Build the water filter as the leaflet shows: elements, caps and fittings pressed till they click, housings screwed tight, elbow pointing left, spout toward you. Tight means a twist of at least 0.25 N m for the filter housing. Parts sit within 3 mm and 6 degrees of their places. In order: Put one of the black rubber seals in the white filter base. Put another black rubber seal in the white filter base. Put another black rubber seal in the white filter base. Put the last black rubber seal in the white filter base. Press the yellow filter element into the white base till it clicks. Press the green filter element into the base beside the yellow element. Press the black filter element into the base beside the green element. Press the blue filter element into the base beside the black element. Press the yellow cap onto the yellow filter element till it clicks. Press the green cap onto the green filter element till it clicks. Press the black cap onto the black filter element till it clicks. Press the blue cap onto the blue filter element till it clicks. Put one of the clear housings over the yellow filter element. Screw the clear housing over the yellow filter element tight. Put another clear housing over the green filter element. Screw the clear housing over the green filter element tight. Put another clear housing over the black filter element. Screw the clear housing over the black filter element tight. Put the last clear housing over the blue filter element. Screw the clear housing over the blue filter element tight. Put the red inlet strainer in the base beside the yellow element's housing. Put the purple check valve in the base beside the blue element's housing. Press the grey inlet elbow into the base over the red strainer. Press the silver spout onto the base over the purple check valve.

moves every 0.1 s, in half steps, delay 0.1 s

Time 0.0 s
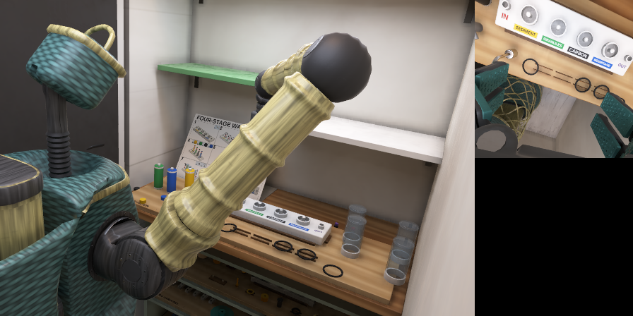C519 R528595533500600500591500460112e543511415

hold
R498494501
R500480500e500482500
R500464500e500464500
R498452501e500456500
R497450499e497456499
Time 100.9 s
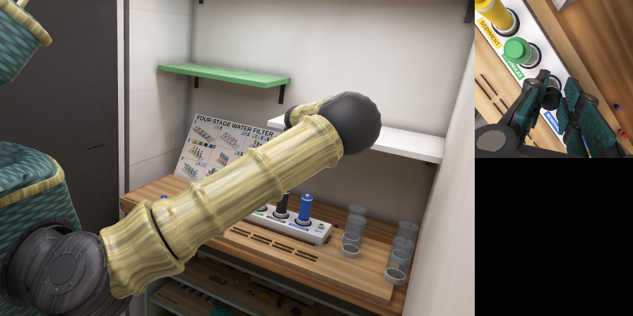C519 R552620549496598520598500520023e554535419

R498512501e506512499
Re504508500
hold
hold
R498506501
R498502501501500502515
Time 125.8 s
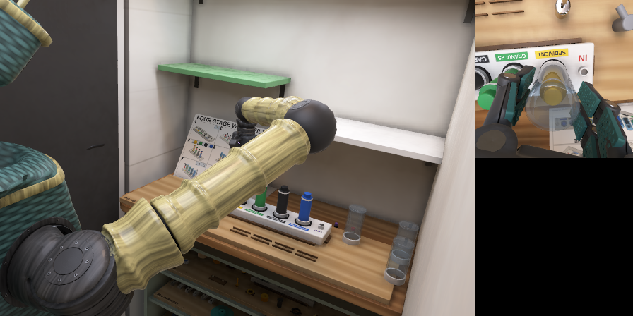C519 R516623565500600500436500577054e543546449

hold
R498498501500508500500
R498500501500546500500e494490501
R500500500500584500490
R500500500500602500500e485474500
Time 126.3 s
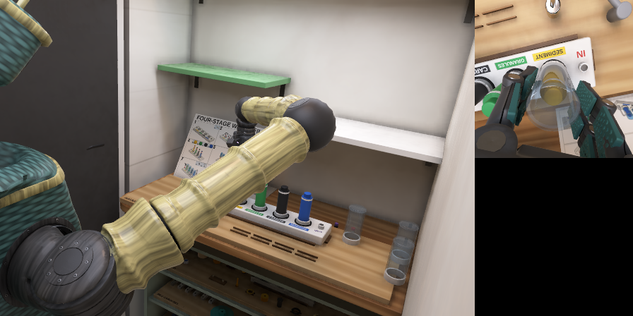C519 R516623566500600500457500590054e543545449

R500500500500606500500
R502500499500606500500e480470500
R501500497500606500500
R501500497500606500500e477468497
R501498497500606500500
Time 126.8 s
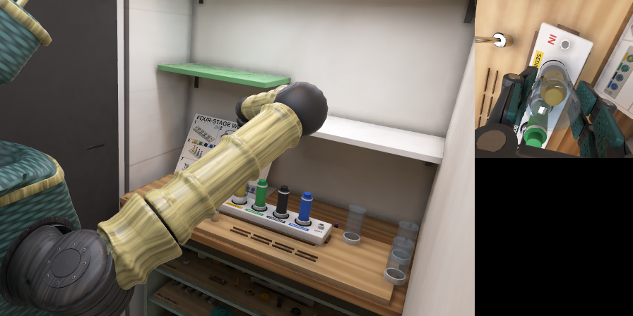C519 R516623566499600500552500586054e537537450

R500498496499608498500e472466502
R500498496499610498500
R502498495499610498500
R502498495497612499500e459464508
R502498495498612501500
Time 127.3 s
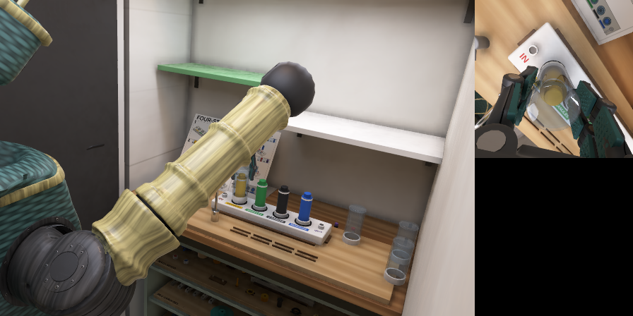C519 R516623566500600501600500500054e529527451

R499498494498614501500e453462508
R499498494498616501500
R499498494498616501500e446464512
R500498496500616500500
R500496496500616500500e440466514
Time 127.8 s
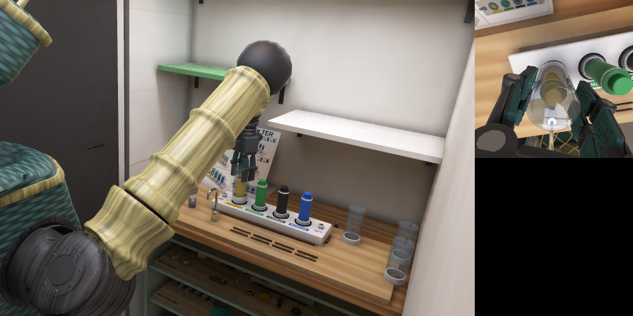C519 R516623566500600500546500411053e516518454

R500496496500616500500
R500496496500618500500e432470516
R501496497502618499500
R501494497502618499500
R502494499501616497500e424482522
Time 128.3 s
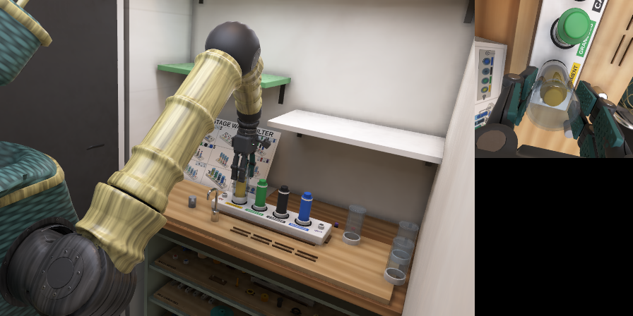C519 R516624566499600500441499419054e499510459

R502494499499616498500
R504492500502608499500
R504492500501568497500
R504492500499524498515
R507492501499502498509
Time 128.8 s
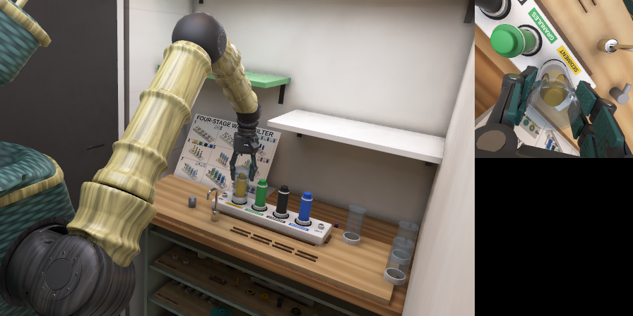C519 R515624565499600500400499491054e481507464

hold
hold
R500502500501492497500
R499502498500450500500e535500486
R499502498500406500500
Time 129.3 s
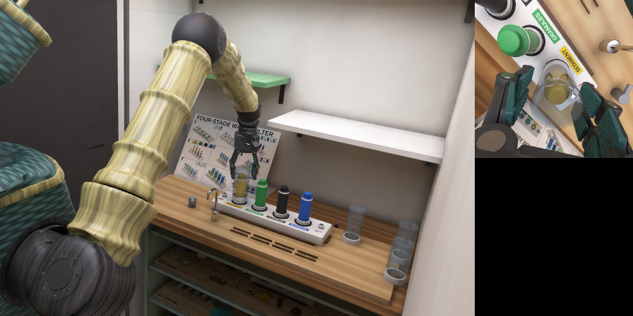C519 R516623566500600500401500484063e480507464

R500502500499388498500e576510474
R497502499499382498500
R496500500497382499500
R498500501498384501500e572524480
R498500501498384501500
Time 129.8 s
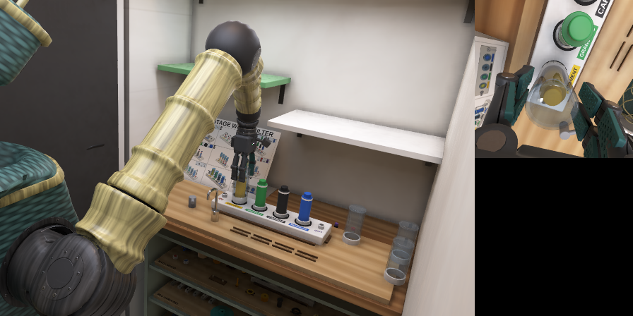C519 R516623565501600500467500406063e499510458

R500502500500384500500e569530482
R497502499500382500500
R498500501500384500500e561536485
R498500501499386498500
R498500501499388498500e552538489
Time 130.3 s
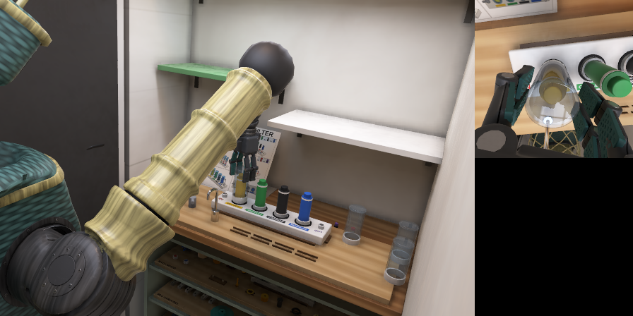C519 R516623566500600500570500428063e517518453

R497500499498388501500
R497500499498388501500
R498502501500390500500e541538492
R498500501500390500500
R497502499500390500500e537538494
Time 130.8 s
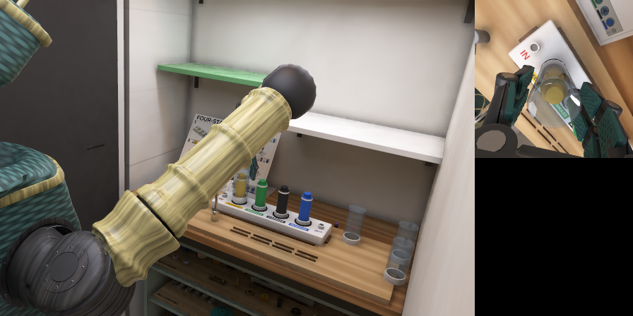C519 R516623566500600500597500525063e530528451

R498500501500392500500
R498500501499394498500e528534498
R498500501500394500500
R497502499500394500500
R497500499500394500500e522532499
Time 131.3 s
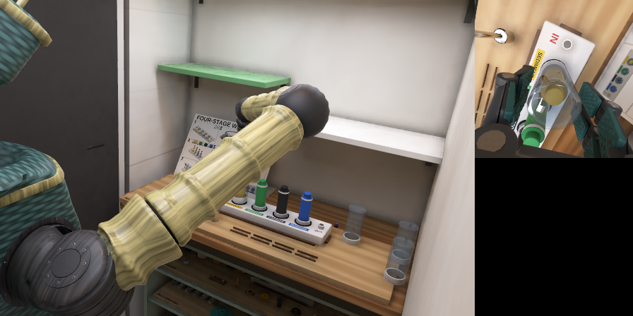C519 R516623566500600500529500596063e538538450

R498498501499394498500
R500500500499394498500e520532500
R497500499500398500500
R498500501500434500500
R500500500500476500500
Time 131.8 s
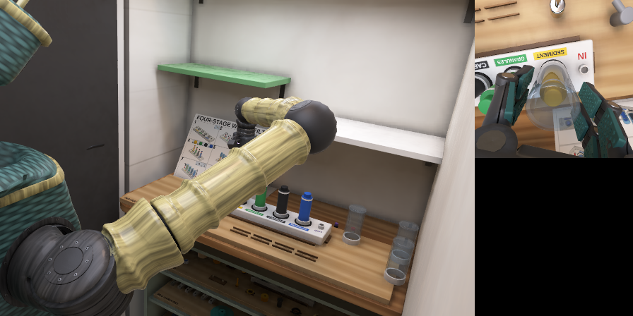C519 R516623565500600500438500579063e543546449

hold
hold
R500498500500502500484
hold
hold
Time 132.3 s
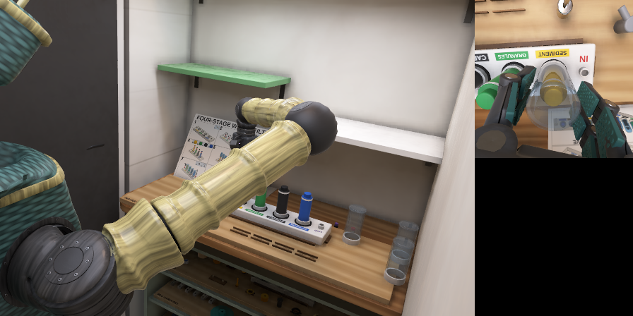C519 R516623565500600500435500576055e544546449

hold
R498500501500504500500
R498500501500540500500e496494502
R498500501500582500490
R498500501500602500500e483474501
R500500500500604500500
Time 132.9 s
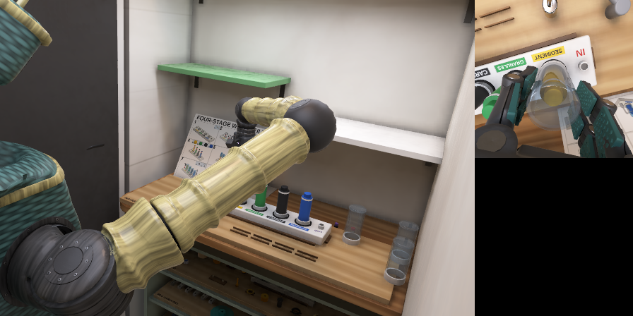C519 R516623566500600500461500592054e542544450

R500500500500604500500e480472500
R499500498500604500500
R501500497500604500500e478468499
R501500497500606500500
R501500497500608500500e474466501
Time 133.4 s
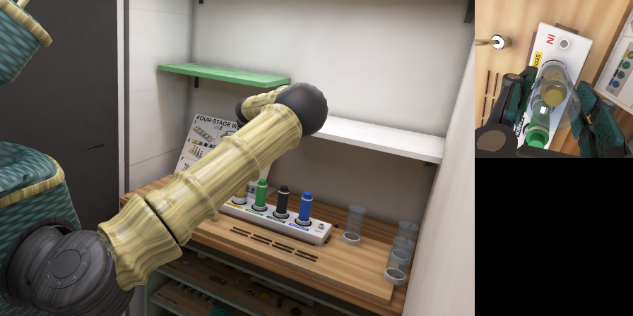C519 R516623566500600500556500583054e537536450

R500500496500608500500
R500500496500610500500e467464504
R500500496500610500500
R500500496498610501500e461466507
R500498496498612501500
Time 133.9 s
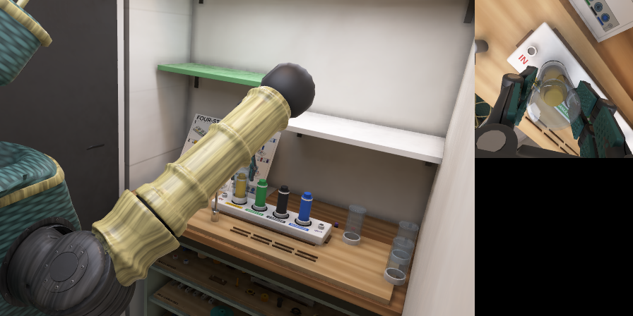C519 R516624566500600501600500495054e528527451

R500498496498610501500e456466509
R500498496498610501500
R500498496501610502500e450468512
R500498496501612502500
R500498496501610502500e444468513
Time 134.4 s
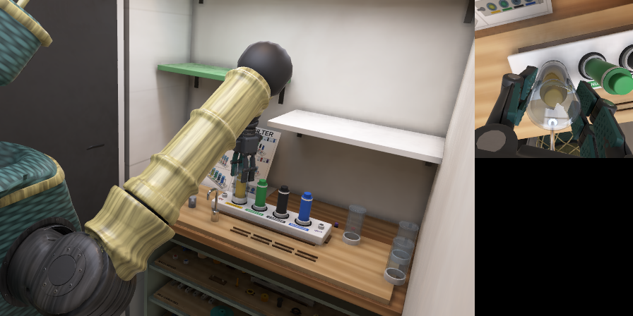C519 R516624566500600500545500411054e515517454

R500496496502610499500
R501496497502610499500e439472515
R501496497502612499500
R502496499502610499500
R504494498501610497500e428482520
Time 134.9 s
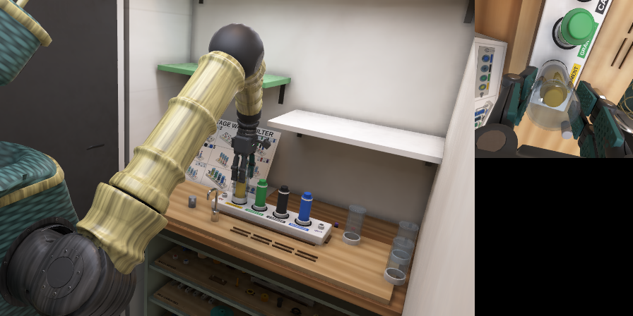C519 R516624566499600500445499416054e499510459

R504494498499610498500
R504494500499610498500
R504492500499586498500e439494521
R504492500499542498500
R506492499501510497514
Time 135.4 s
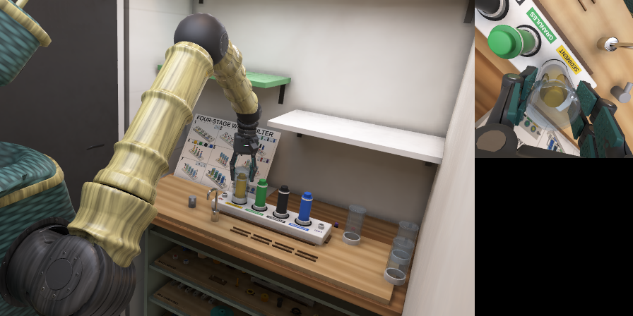C519 R515625566499600500400499498054e481508465

R506492499501500497509
hold
hold
R500502500500474500500
R499502498499428498500
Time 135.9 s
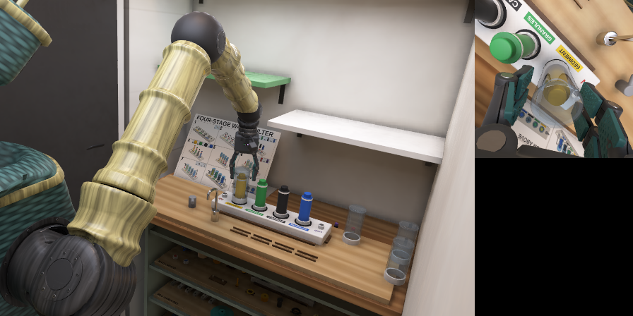C519 R516624566500600500400500503063e480507465

R499502498497396499500e567508478
R497502499497388499500
R498502501500388500500
R498500501500386500500e575520476
R498500501500386500500
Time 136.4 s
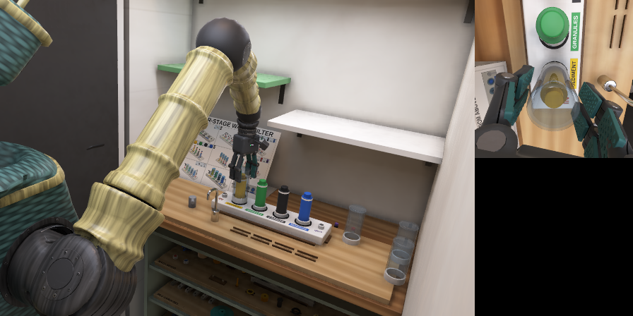C519 R516624565500600500435500424063e495509459

R500500500498388501500e570528481
R497502499497388499500
R497502499499386498500e563532484
R496500500500386500500
R500500500498388501500
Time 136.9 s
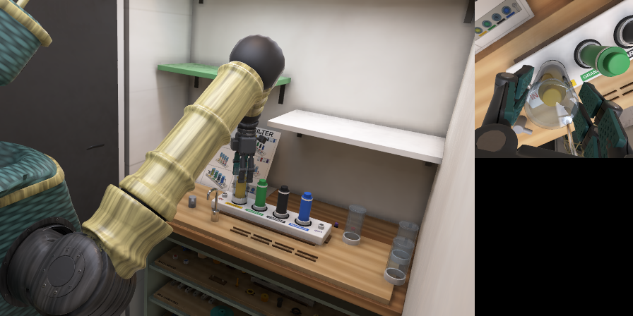C519 R516624566501600500537500407063e514517454

R498500501500388500500e552538489
R496502502500388500500
R498500501500388500500e547538492
R498500501500388500500
R499500498500392500500e537536494
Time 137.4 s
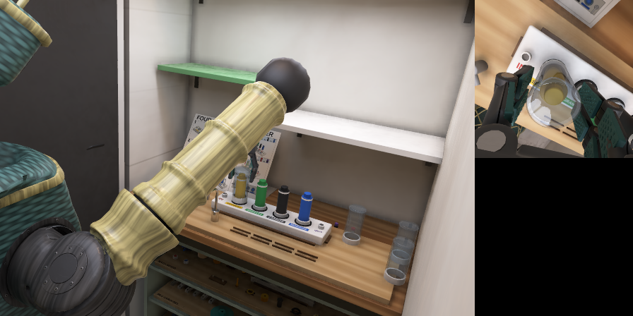C519 R516624566500600500599500488063e528527451

R497500499499392498500
R498500501499392498500e531538497
R498500501500392500500
R498502501498394501500
R497500499500394500500e524534500
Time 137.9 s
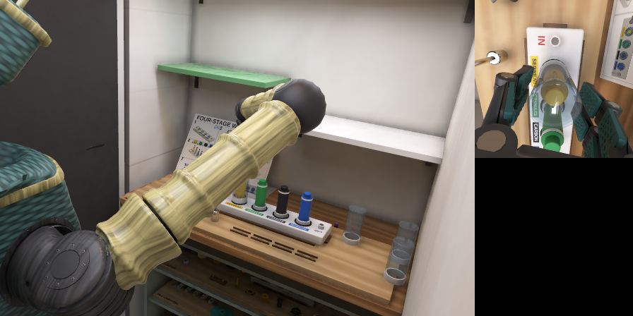C519 R516624566500600500561500579063e537536450

R496500500500394500500
R500500500499394498500e522532499
R500500500500400500500
R498500501500436500500
R498500501500476500500
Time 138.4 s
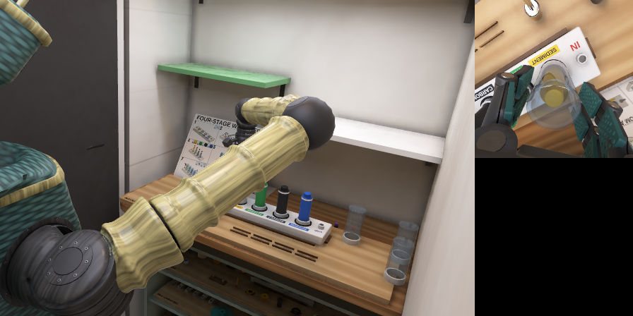C519 R516624566500600500468500595063e543545449

hold
hold
R499500498500502500483
hold
hold
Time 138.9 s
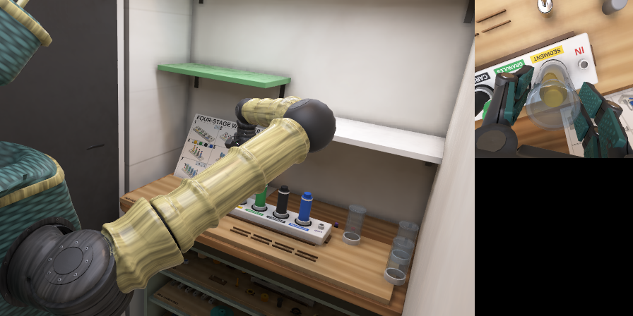C519 R516624566500600500458500591063e543545450

hold
R498498501500504500500
R500498500500540500500
R500498500500582500500e487480501
R500500500500604500500
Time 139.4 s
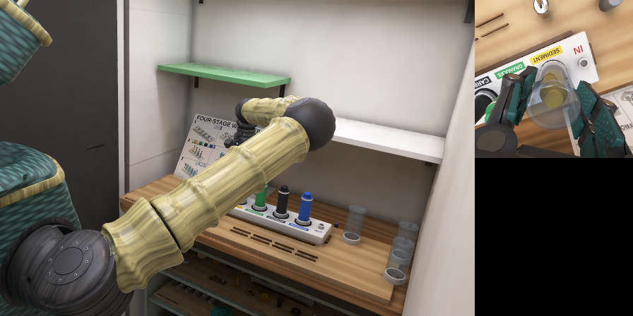C519 R516624566500600500470500595054e542544450

R500498500500608500500e480472500
R501498497500608500500
R501498497500608500500e476466500
R501498497500608500500
R501498497500608500500e472466502
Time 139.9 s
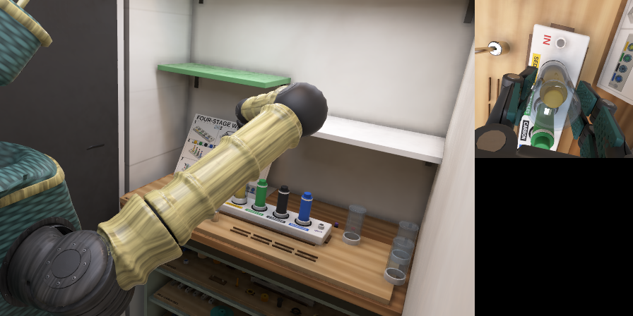C519 R516624566499600500564500577054e537536450

R500498496500606500500
R502498495500606500500e467464504
R502498495498608501500
R500498496498612501500e459464508
R499498494498612501500
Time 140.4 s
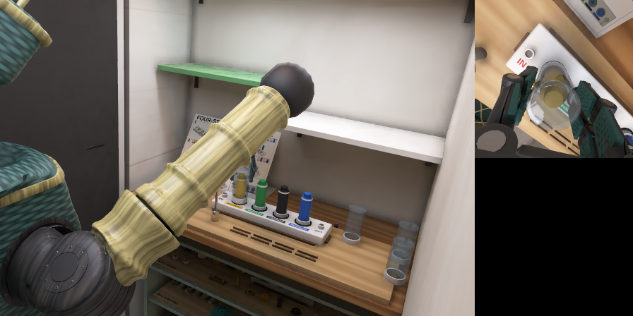C519 R516624566500600501599500486054e527526451

R499498494498614501500e454464510
R499498494499614503500
R500498496499612503500e448468511
R500496496501612502500
R500496496500612500500e440468512
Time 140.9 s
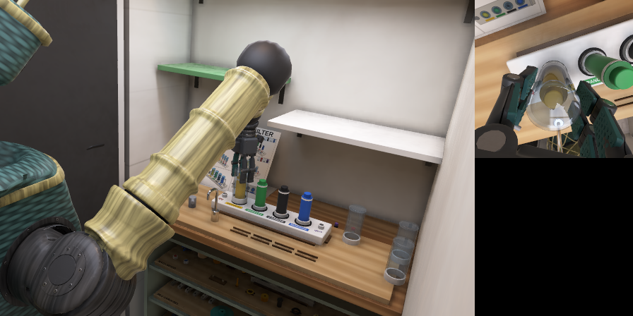C519 R516625566500600500535500406054e514517455

R500496496502612499500
R501496497502614499500e435472517
R501494497502604499500
R502494499501580497500
R502494499499560498500
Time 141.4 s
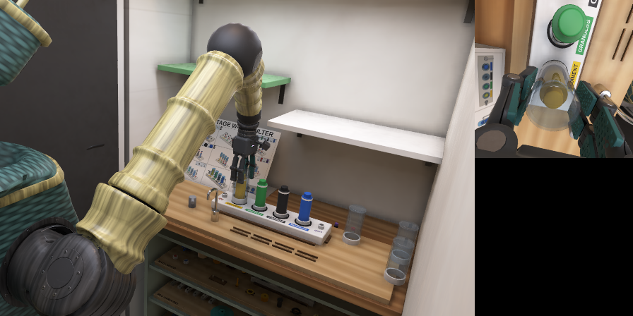C519 R516625566499600500437499422054e498510459

R502494499499556498500e463490510
R504494500499546498500
hold
R504494500502506499500
hold
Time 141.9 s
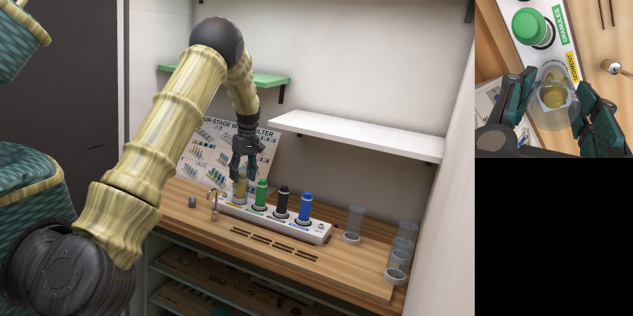C519 R516625565500600499410499455054e490509462

hold
R504492500499504498500
R504492500499506498500
hold
R504494500502504499500
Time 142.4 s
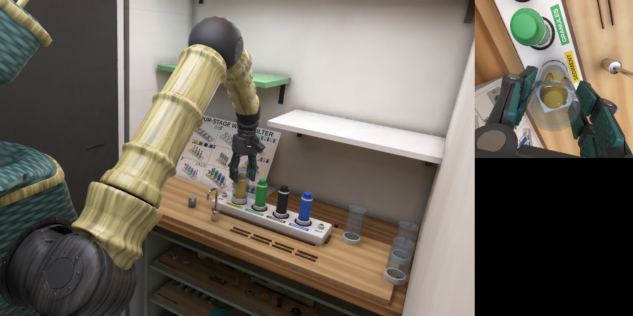C519 R516625565500600499410499457054e490508462

hold
hold
R500500500500500500500
hold
hold
hold
R500500500
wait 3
R500500500500500500515
R500500500500500500509
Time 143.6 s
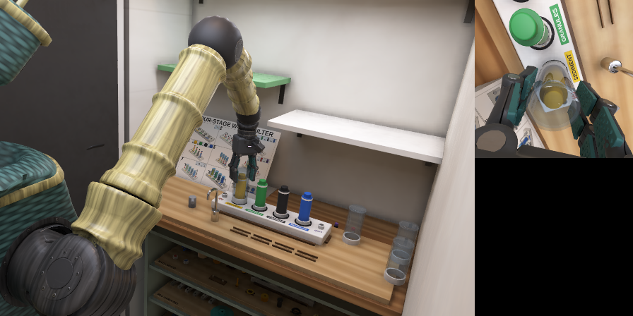C519 R516625565499600500409499458054e489508462

hold
hold
hold
R500488500
R502472499502502499500
R502446499
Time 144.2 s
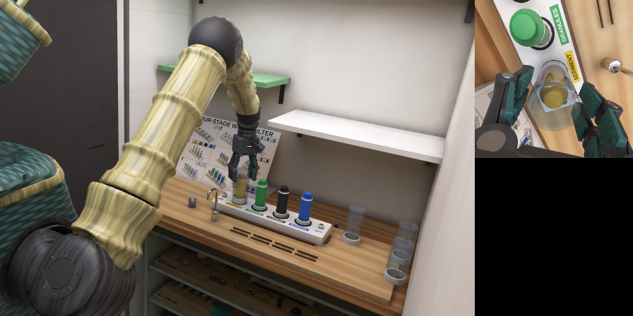C519 R516625566499600500409499458063e489508462

R501424497499498498507
R509418487499490498500e501472464
R519430474501482497500e518470452
R537454452505468496500
R554480431504452494500
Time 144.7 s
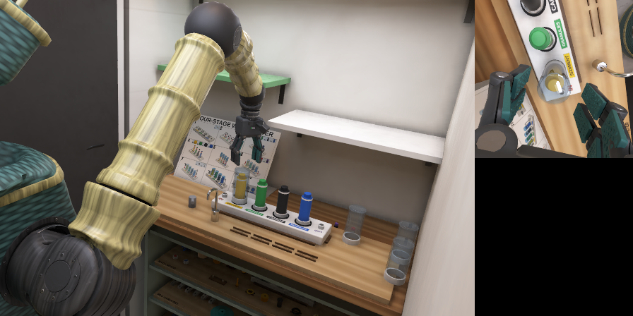C519 R518607563501600501412501452070e489501453

R569500420505442491500
R583512418504434489500e584488411
R595518423503432488500e594504413
R603520433503432488500e593514420
R606518443502432486500e588522424
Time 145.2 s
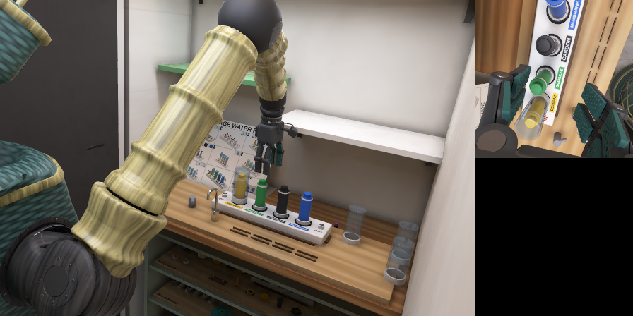C519 R538606543507599508451511414070e508497431

R607518446501432484500e586530428
R611518449501432482500e583538431
R612518453500432480500e581542432
R614518461499434478500e577548438
R616516471498434477500e573556449
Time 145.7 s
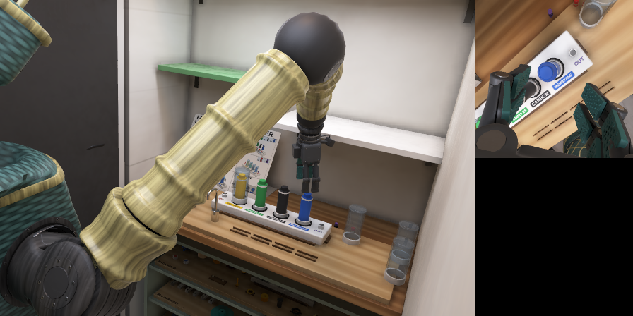C519 R569611528513598517515515402070e532506410

R618516483498434477500e568562460
R617518495496436478500e562564476
R602524502496446478500e551558487
R579530503498458481500
R547528502499474487500
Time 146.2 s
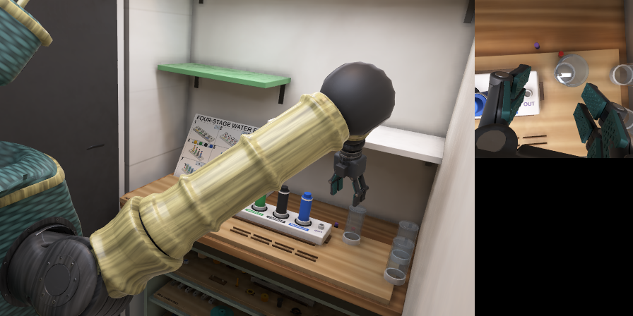C519 R600617524520595525570504428070e551522401

R521524502499490494500
R502516504
hold
hold
hold
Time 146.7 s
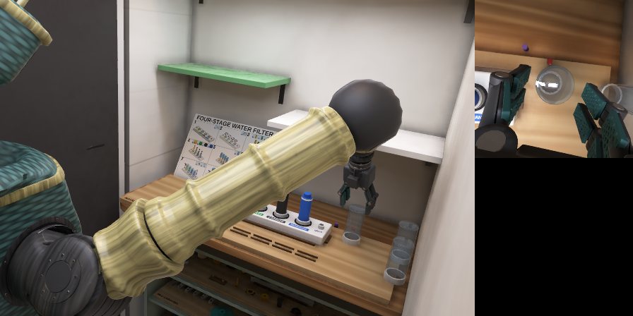C519 R607623524522594526578500437070e554527402

R500500500
R502514504500498500500
R505530506
R509544511
R510548513e512526521
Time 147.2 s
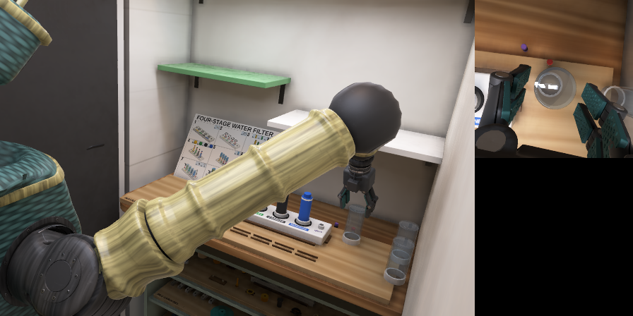C519 R608627525521594527578500438070e555529403

R507538510
R503524505
R499508503
R498500501500500500476
hold
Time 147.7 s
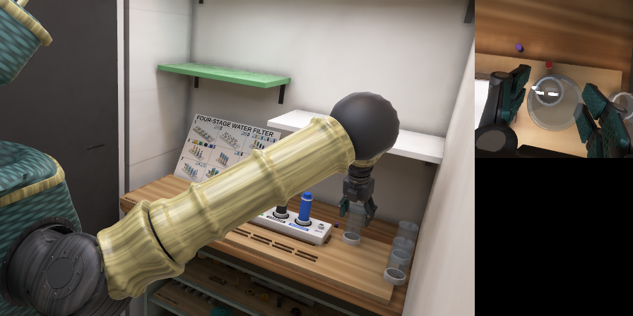C519 R610635527521594527578500438070e556533407

hold
hold
R498498501
R494486496
R491468491
R483436482
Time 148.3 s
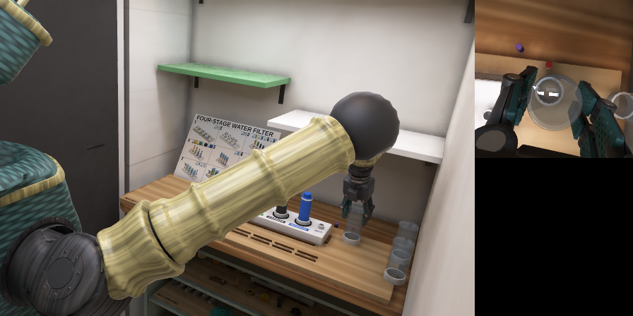C519 R610634526521594527578500438054e556532406

R475408474e485462452
R468390469e480456443
R459388468e474454444
R441404472498498501500e470454450
R422426479498496501500e470456459
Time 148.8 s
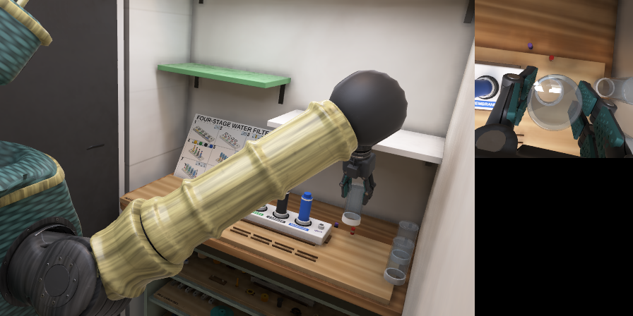C519 R603610520522594527578500438054e551522394

R402450492498496501500e468456473
R386468506498494501500e465458490
R379478525498492501500e463460510
R381476542500492500500e461464529
R385476555500492500500e461466544
